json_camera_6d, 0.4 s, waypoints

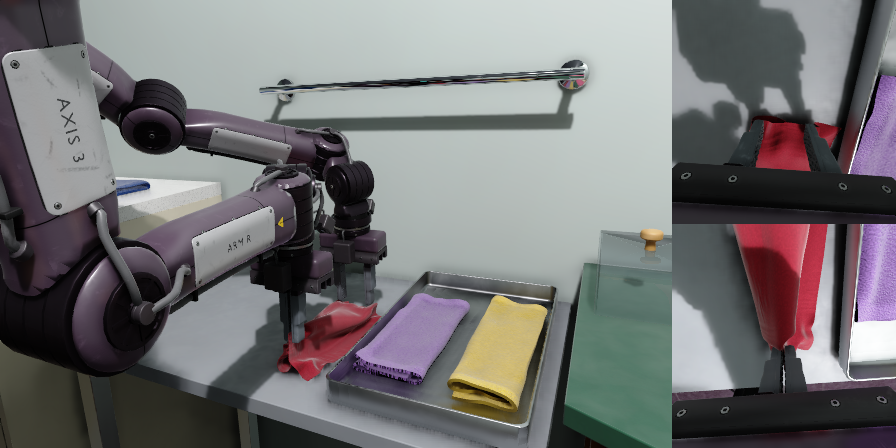R -60 156 721, 2 98 21, 89 8 -46, 3. L 36 128 906, 6 96 29, 89 8 -46, 44. Base. Camera 1104, -4 -97 -25
{"right": {"position": [-0.060, 0.156, 0.721], "rotation": [0.463, -0.201, 0.863, 0.886, 0.078, -0.457], "gripper": 0.003}, "left": {"position": [0.036, 0.128, 0.906], "rotation": [0.458, -0.284, 0.842, 0.887, 0.080, -0.455], "gripper": 0.044}, "base": [0.000, 0.000, 0.000]}

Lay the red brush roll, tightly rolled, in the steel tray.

{"right": {"position": [-0.060, 0.156, 0.721], "rotation": [0.463, -0.201, 0.863, 0.886, 0.078, -0.457], "gripper": 0.000}, "left": {"position": [0.037, 0.146, 0.909], "rotation": [0.458, -0.283, 0.843, 0.887, 0.079, -0.455], "gripper": 0.044}, "base": [0.000, 0.000, 0.000]}
